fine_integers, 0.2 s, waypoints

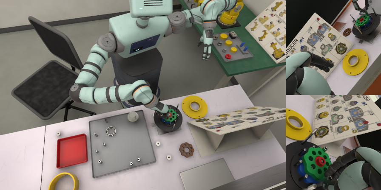R 600 -126 126, 6 2 -100, 73 68 5, 3, tips 12 31 104, 19 47 105, 5 46 105. L 419 210 241, 0 0 -100, -94 33 0, 81, tips 13 10 103, 18 -89 104, 3 -90 105. Base. Camera 827 -345 832, -45 23 -86, 45 90 1
60004,-12556,12630,12356,28357,581,273,1228,3133,10410,1948,4715,10501,468,4617,10497,41918,20971,24113,-18113,25655,-73,8060,1275,1032,10332,1781,-8902,10426,343,-8951,10525,0,0,0

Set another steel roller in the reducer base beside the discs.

59973,-12521,11669,12356,28363,584,0,1280,4344,9997,1847,4046,10245,452,3983,10197,41925,20972,24108,-18111,25652,-69,8060,1275,1032,10332,1781,-8902,10426,343,-8951,10525,3,5,1
